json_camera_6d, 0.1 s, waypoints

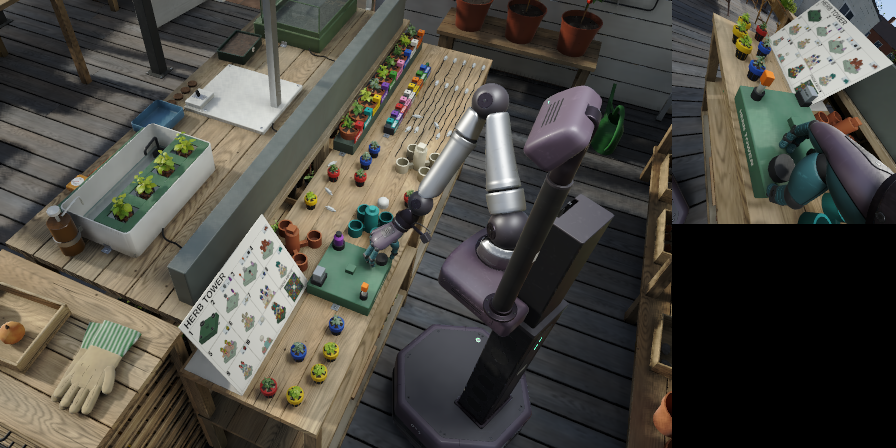R 148 113 1748, -2 66 75, -93 26 -25, 55, tips 15 12 124, 24 81 125, 7 82 125, -10 40 66, -22 39 60. Base. Camera 1461, 3 -66 -75
{"arm": {"position": [0.148, 0.113, 1.748], "rotation": [0.359, 0.709, -0.607, -0.933, 0.256, -0.252], "gripper": 0.055, "thumb": [0.015, 0.012, 0.124], "index": [0.024, 0.081, 0.125], "middle": [0.007, 0.082, 0.125], "ring": [-0.010, 0.040, 0.066], "little": [-0.022, 0.039, 0.060]}, "base": [0.000, 0.000, 0.000]}

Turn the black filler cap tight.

{"arm": {"position": [0.150, 0.109, 1.752], "rotation": [0.829, 0.434, -0.352, -0.558, 0.618, -0.553], "gripper": 0.055, "thumb": [0.015, 0.011, 0.124], "index": [0.024, 0.082, 0.125], "middle": [0.006, 0.082, 0.125], "ring": [-0.010, 0.041, 0.065], "little": [-0.021, 0.039, 0.060]}, "base": [0.000, -0.001, 0.000]}
